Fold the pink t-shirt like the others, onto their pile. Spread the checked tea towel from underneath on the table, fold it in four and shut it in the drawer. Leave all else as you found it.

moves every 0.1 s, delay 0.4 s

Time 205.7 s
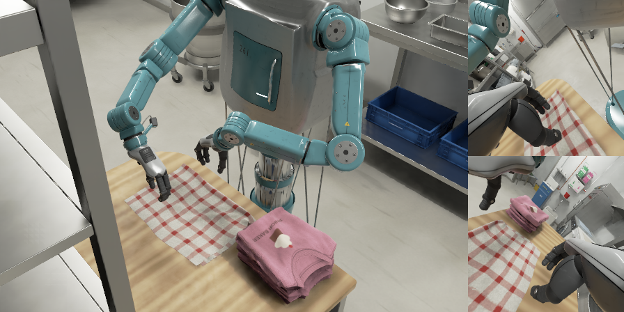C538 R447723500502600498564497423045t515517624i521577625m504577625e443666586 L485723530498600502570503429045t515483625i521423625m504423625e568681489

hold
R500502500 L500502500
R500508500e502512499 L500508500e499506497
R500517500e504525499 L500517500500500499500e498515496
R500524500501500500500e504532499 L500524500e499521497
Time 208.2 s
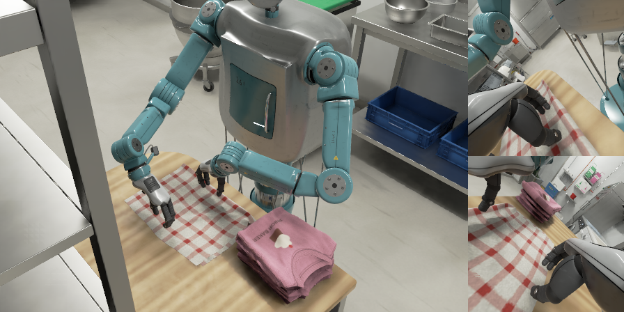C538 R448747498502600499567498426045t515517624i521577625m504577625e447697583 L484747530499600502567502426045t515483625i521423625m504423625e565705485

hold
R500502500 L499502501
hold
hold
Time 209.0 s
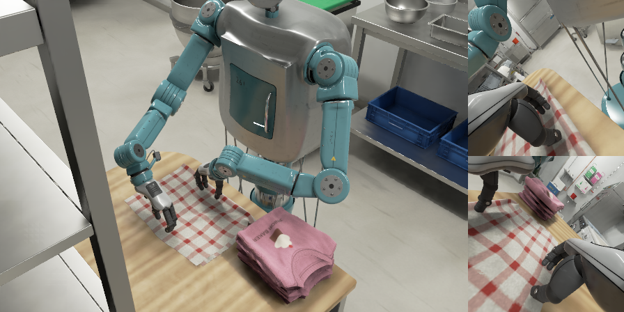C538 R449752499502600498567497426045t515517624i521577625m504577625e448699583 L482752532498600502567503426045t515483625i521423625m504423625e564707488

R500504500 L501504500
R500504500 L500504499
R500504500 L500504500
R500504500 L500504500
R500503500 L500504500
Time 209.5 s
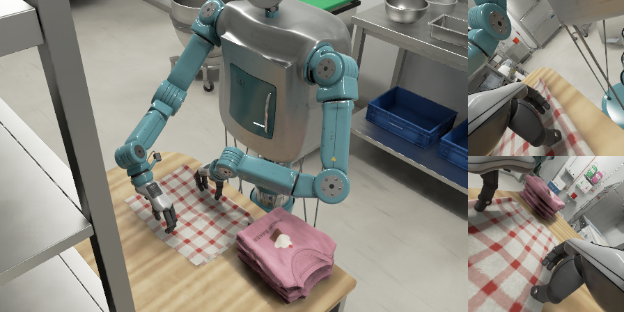C538 R449753499501600498567498426045t515517624i521577625m504577625e448699583 L482753532498600502567503426045t515483625i521423625m504423625e565707488

R500504500 L500505500
R500500500 L500500500
hold
hold
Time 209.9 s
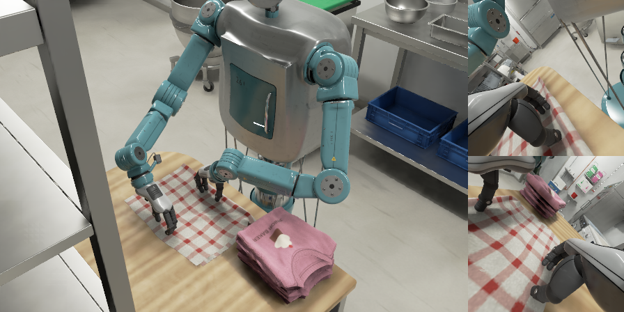C538 R449754499501600498567497426045t515517624i521577625m504577625e449699583 L482754532498600502567503426045t515483625i521423625m504423625e565707488

Rt500500501
hold
hold
R500501500 L500501500
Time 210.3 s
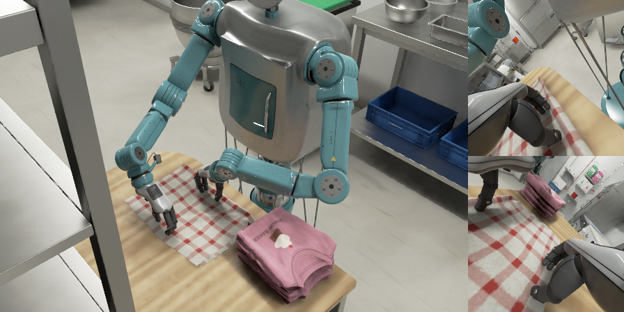C538 R449754499501600498567498426045t515517624i521577625m504577625e449699583 L482754532498600502567503426045t515483625i521423625m504423625e565708488

R500503500 L500502500
L500503500t500500499
R500504500
hold
Rt500500499 L500503500
hold
L500504499t501500501
Rt500503500i500498500m500499500 Li500501500
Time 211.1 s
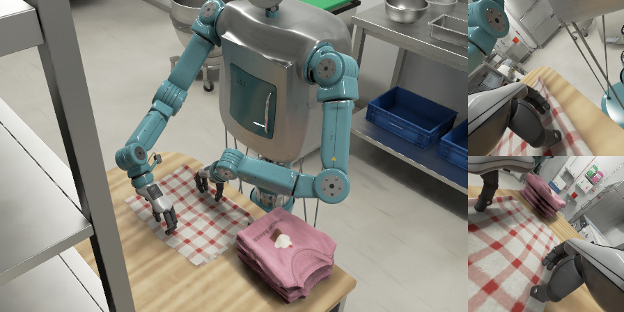C538 R449754499501600498567498426045t515517625i521577625m504577625e449699583 L482754532498600502567503426045t515483624i521423625m504423625e565708488

R500504500t500509499i500495499m500497499 L500503499t501493500i500505499m500503499
Rt501515498i500491499m500495499 Lt501485498i500510499m500505499
R500504500t501517497i500490498m500495499 Lt501481497i500512498m500507499
Rt501518496i500489498m500494499 Lt502479495i500513497m500508498
Rt501510499i500493499m500495500 Lt501487497i500509498m500507499
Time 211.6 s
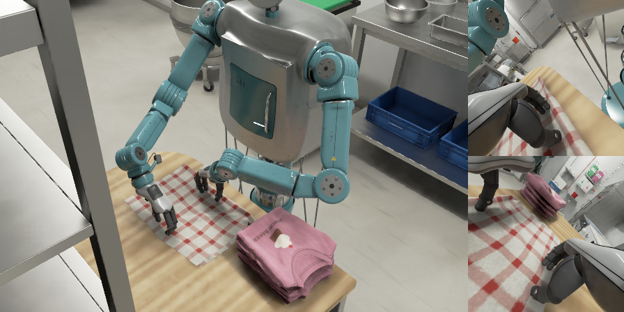C538 R449754499501600498567498426045t515517624i521576625m504576625e449699583 L482754532498600501567503426045t515483624i521424625m504423625e565708488

Rm500496500 L500502500t500495499
R500503500t500499501 L500502500t499503502i500500501m500502501
Rt499497502i500500501m500498501 L500503500t499505502i500498501m500501501
R500504501t499495502i500501501 Lt499506502
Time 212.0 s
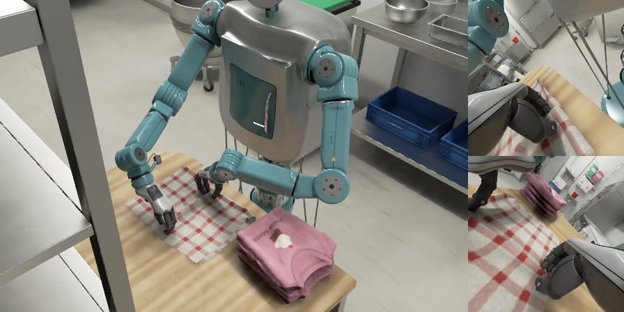C538 R449755499501600498567498426018t516535621i521565623m505570624e449699583 L482755532498600502567503426015t516464621i521437623m504431623e565708488

Rt499495502 Lt499506502i500497502m500500501
R499505501m500499500 L501504499t499506502i500497502
Rt499495502i500502501 Lt500506502i500497502
Rt499492502i500503501m500501500 Lt500507502i500495501m500498501
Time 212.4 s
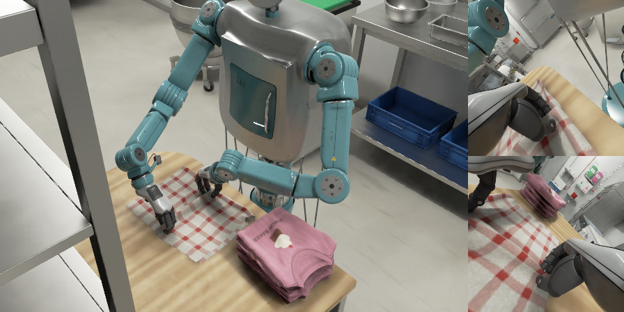C538 R449755499501600497567497426014t516536622i521562624m505567624e449699583 L482755532497600502567503426012t516464621i521439623m504434624e565708489

Rt499490502i500505501m500502500 L501504499t500509502i500493501m500497501
Rt499489502i500506501m500503501 Li500492501
Rt499488502i500506501 Lt499510502i500493501m500497501
R499505501t499488502i500505501 L500504499t499510502i500494501m500497501
Rt499490502i501502501m500498500 Lt500503501i500499500m500499500
Rt500494502m500499500 L501504499t500497500i500503500m500502500
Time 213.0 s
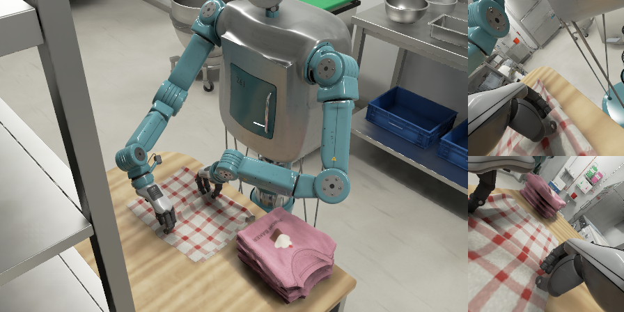C538 R449755498501600497567497426016t516535623i521564624m505567625e449699583 L482755532497600502567504426016t516467623i521437624m504434624e565708488

Rt500502500i500497499m500498499 Lt501492499i500507499m500504499
R499505502t501507499i500494499m500497499 Lt501490498i500508499m500504499
Rt501512497i499491497m500496498 L500503499t502485495i500510497m500506498
R500504501t501515495i499490497m500495498 L500503499t501489497i500508498
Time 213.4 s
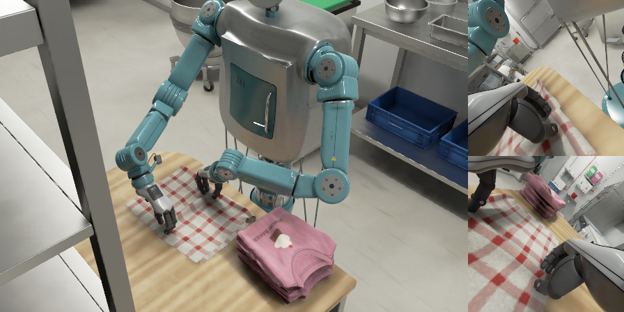C538 R449754498501600497567497426025t515529623i521569625m505569626e449699583 L482754532497600502567503426025t515471623i521431625m504431625e565708488

Rt502519493i499488496m500493498 Lt501489497i500508498m500505499
R500503500 L501503499
Rt501511496 Lt500493498m500504500
R499504500t501509497 L500504500t500495499i500505499
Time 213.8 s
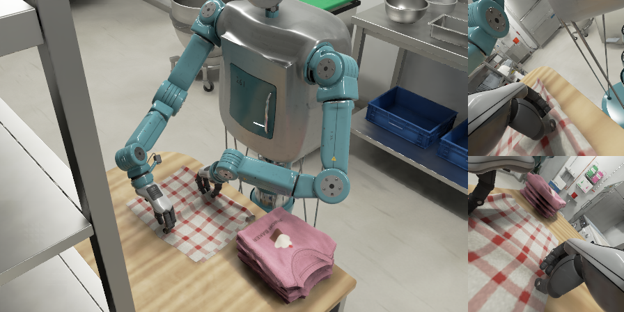C538 R449755499501600498567498426016t516533623i521563624m505565624e449699583 L482755532498600502567503426009t516461622i521439624m504436624e565708488

Rt501507498i500493498 Lt500499500i500503500m500502501
Rt500505499i500495499m500497500 Lt499501500i500501500
R499505500t500508498i500493499 L501504499t499500500i500502500
Rm500496499 L501504499
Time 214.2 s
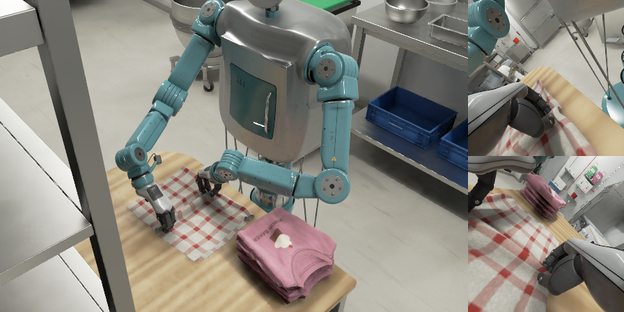C538 R449755499501600497567497426004t516542620i520559623m504561624e449699583 L482755532497600502567503426003t516458621i521441624m504439624e565708488

Rt501515494i500488496m500494498 L501503499t500493498i500505498m500503499
R499505501t502517493i500487495m500492497 Lt501485494i499511496m500506498
L501504499t502481492i499513495m501507497
Rt501518492i499487495 Li499513495
R499504501
Ri499486495m500493497 Lt502481492m500506498
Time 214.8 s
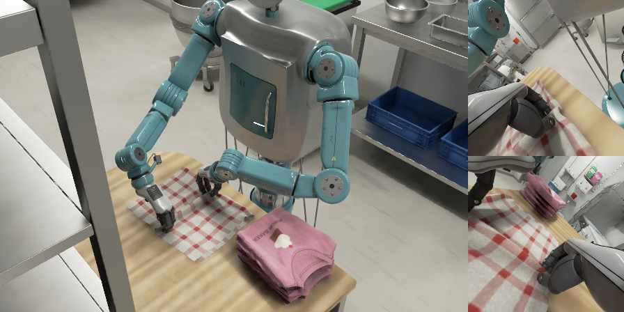C538 R449755499502600497567497426003t517542621i521558624m504561624e449699583 L482755532497600502567503426003t516459622i521442624m504440624e565708488

Li500513495
hold
Rt501518492m501492497 Li499514495
Rt501519492 L500504500m500507497
R500501501 L500500500
R499496501i498485494 L500496500500500499500t502480491i500515494
R499492501501500500500m500492497 L500492499499500499500i500515494
